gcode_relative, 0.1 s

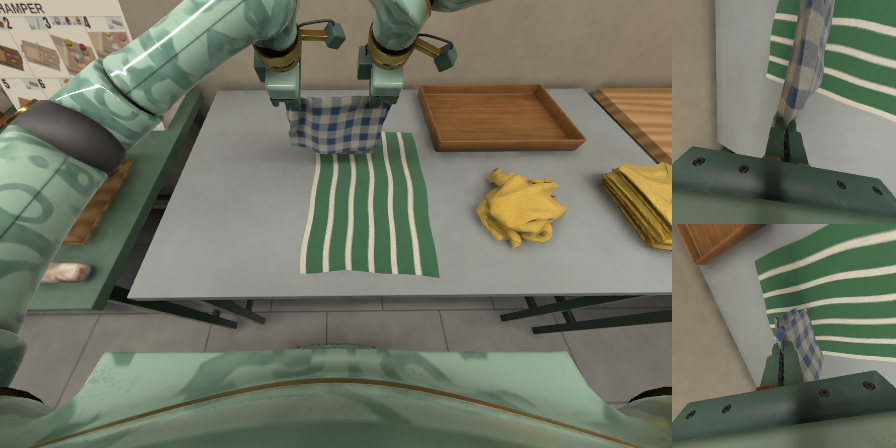R 622 -81 996, 44 0 -90, -90 2 -44, 3. L 616 84 994, 43 0 -90, -90 1 -43, 4. Base. Head 0 60. Camera 169 0 1270, 50 0 -87, 0 -100 0

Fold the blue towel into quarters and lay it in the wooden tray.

T1 G91 G1 X0.0 Y0.0 Z0.0 A0.0 B0.0 C0.0 S2.1
T2 G91 G1 X0.0 Y0.0 Z0.0 A0.0 B0.0 C0.0 S0.0
M100 (base) 4.5 -30.6 0.0
